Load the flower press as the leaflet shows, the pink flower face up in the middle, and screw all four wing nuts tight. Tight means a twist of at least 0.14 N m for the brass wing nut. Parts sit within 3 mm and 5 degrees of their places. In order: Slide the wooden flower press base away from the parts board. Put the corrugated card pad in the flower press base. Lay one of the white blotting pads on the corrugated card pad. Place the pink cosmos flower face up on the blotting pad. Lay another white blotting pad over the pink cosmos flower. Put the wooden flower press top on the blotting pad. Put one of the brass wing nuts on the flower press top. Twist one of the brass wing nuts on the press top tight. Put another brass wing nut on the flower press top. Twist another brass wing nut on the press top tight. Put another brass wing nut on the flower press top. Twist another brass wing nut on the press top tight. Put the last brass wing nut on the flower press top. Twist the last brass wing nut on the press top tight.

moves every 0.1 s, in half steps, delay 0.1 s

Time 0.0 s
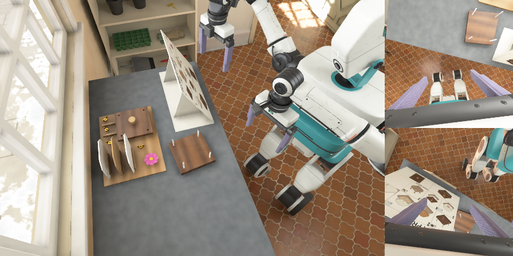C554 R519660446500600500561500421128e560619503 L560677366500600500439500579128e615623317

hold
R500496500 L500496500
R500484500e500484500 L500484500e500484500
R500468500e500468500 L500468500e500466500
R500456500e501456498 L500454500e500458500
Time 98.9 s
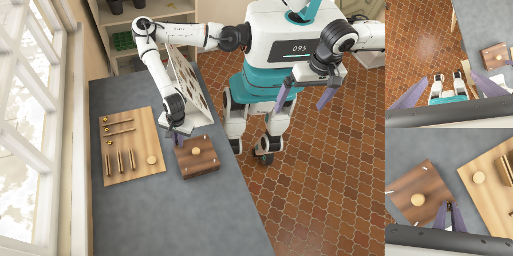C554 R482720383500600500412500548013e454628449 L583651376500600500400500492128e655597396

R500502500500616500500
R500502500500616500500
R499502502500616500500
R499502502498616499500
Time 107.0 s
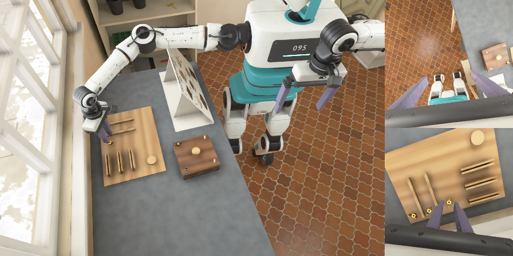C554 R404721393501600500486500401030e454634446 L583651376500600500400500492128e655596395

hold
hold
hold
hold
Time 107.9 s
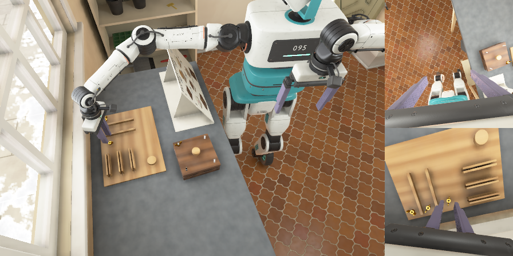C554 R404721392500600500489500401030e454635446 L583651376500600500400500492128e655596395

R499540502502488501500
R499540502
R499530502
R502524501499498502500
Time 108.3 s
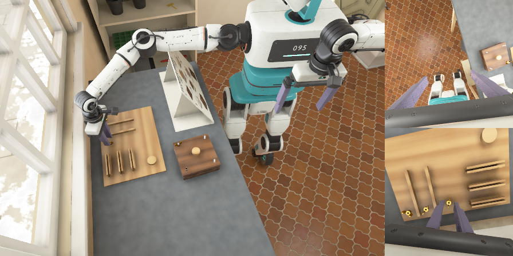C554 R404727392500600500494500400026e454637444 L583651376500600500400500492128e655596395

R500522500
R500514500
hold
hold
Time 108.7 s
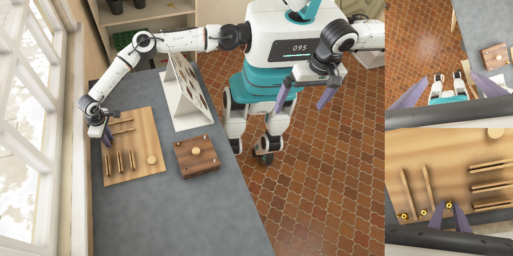C554 R404732392499600500495500400026e454638443 L583651376500600500400500492128e655596395

R500500500500500500474
hold
R500500500
hold
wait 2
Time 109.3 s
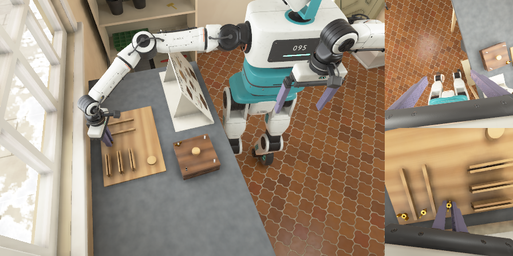C554 R404732392499600500495500400014e454638443 L583651376500600500400500492128e655596395

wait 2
R502462501
R504424499500498500500
R518404496501492498500
R533402492501484498500
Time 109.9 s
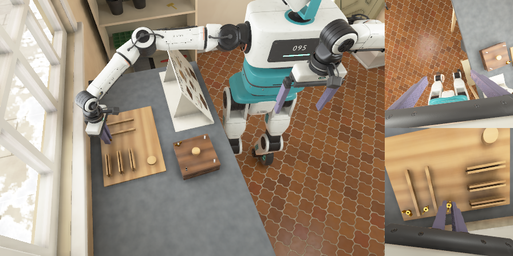C554 R404723392499600500496500400014e454635446 L583651376500600500400500492128e655596395

R544400489500478500500e502470540
R553396487501474498500
R557394486501472498500
R557394486501470498500
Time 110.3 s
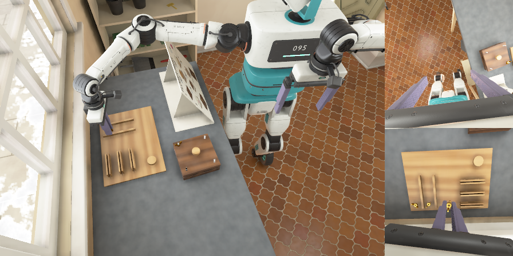C554 R413701390499600500511500401014e454628453 L583651376500600500400500492128e655596395

R557394486501470498500
R559398487501470498500
R564404484501468498500
R571412481501464498500e502484484
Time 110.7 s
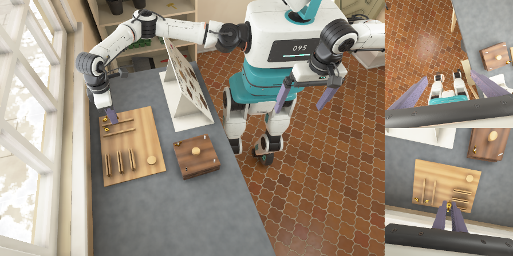C554 R426678387499600500533500406014e454625456 L583651376500600500400500492128e655596396

R582426480501458498500e507458487
R593438477501452498500e513440489
R604450474501448498500e522424493
R611462471501446496500e529418493
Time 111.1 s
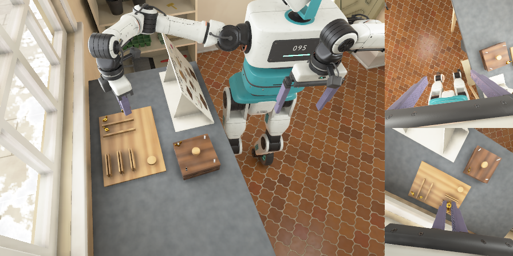C554 R443661383498600500561501420014e456617453 L583651376500600500400500492128e655596395

R615476470499442496500e522442485
R615490470499442496500e512470476
R615506470499442496500e510482470
R613520470499442496500
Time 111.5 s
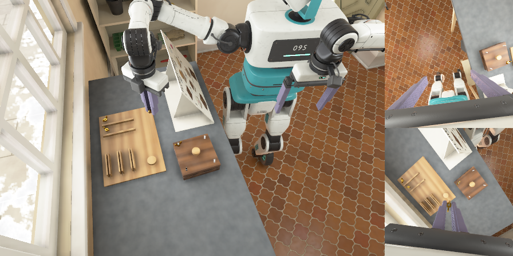C554 R467655377498600501588502453014e461604450 L583651376500600500400500492128e655596395

R607536472499446498500
R597552476499452498500e505502458
R585570477499458496500
R574586478499462496500
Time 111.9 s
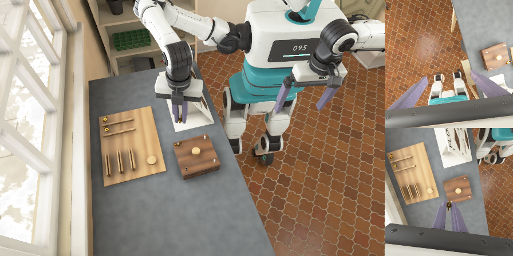C554 R490662372498600501600502492014e464600441 L583651376500600500400500492128e655596396

R567598480499466496500
R564604484499468496500
R562604483497468497500
R560604483497470497500
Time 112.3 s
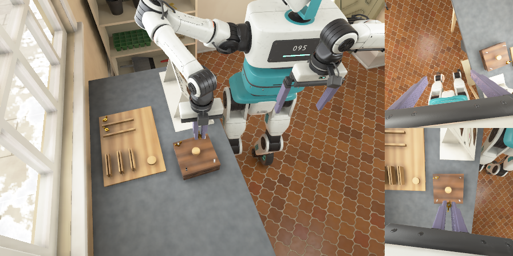C554 R506682368499600501598501519014e467600429 L583651376500600500400500492128e655596396

R558602484499472498500
R552596485499474498500
R534578490497484497500
R514558493497494497500
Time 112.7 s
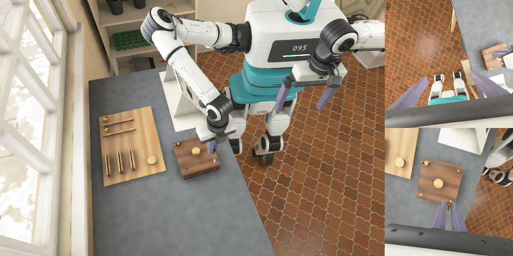C554 R518704365498600501592501540014e474601413 L583651376500600500400500492128e655596396

R503532497499498498500
hold
hold
R498500499
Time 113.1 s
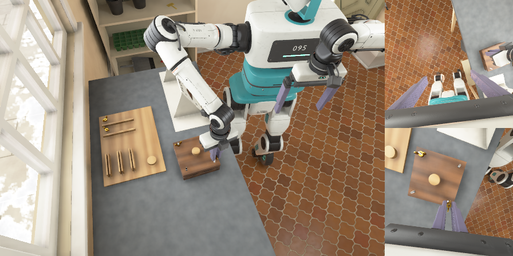C554 R520712364500600500590500543014e476604409 L583651376500600500400500492128e655596396

hold
hold
R499504498
R499510498
R499514498
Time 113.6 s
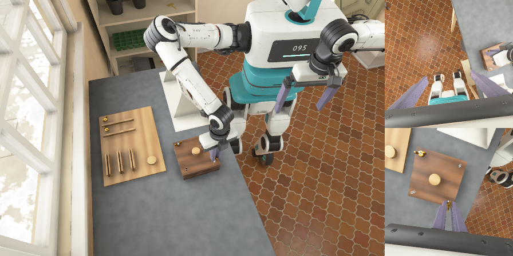C554 R520713364500600500590500543014e476604409 L583651376500600500400500492128e655596396

R499514498
R500512500
R500512500
R500508500
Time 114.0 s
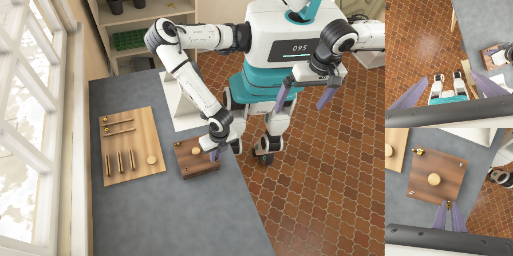C554 R520716364500600500590500543014e476605407 L583651376500600500400500492128e655596396

hold
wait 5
R499500502
hold
hold
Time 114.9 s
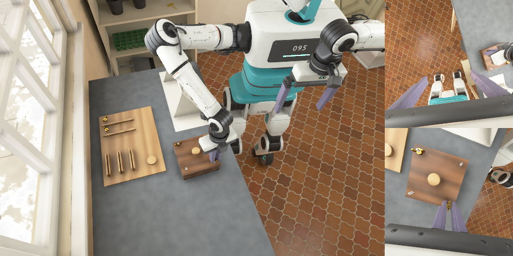C554 R520716364500600500590500543014e476605407 L583651376500600500400500492128e655596396

hold
R500508500
R500518500
R500518500
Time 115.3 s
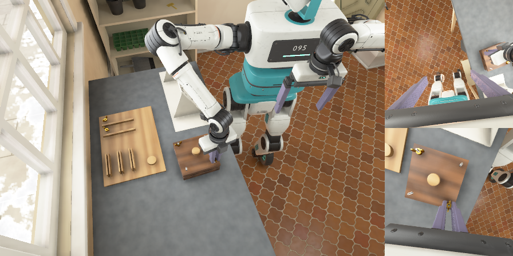C554 R520718364500600500590500543014e476606407 L583651376500600500400500492128e655596396

R500510500500508500500
R500504500500548500500
R500504500500590500500
R498504499500610500500
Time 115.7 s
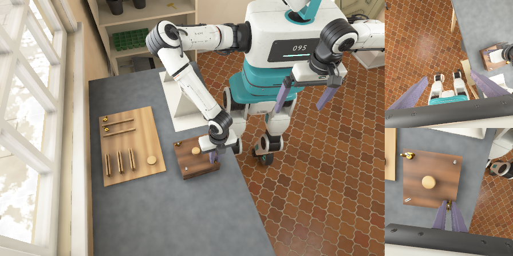C554 R520719364500600500598500520014e477606405 L583651376500600500400500492128e655596396

R498504501500614500500
R499504502500616500500e512488495
R499504502500616500500e503498497
R499504502500616500500
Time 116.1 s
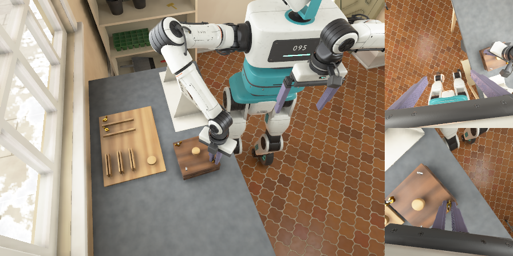C554 R520719364500600500579500439014e480602404 L583651376500600500400500492128e655596396

R499504502500616500500e500502500
R499504502500614500500
R499504502500614500500e496504501
R499504502500616500500e494506500
